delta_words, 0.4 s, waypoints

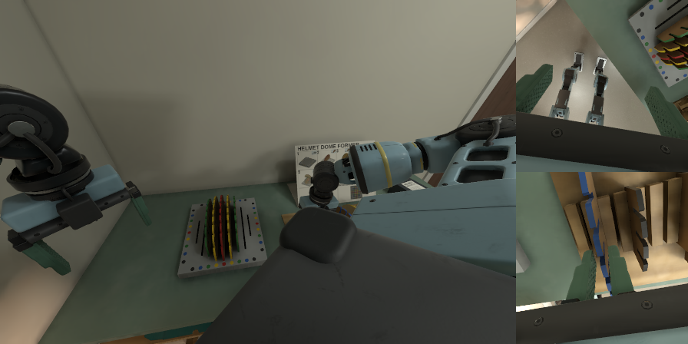R 194 497 400, 0 100 0, 98 0 18, 16. L -260 266 181, 0 100 0, 66 0 75, 110. Base. Head -49 34. Camera 624, 0 56 83, 100 0 0

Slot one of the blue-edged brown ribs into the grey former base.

R down 10 tipaway 0 L right 0 B500500500
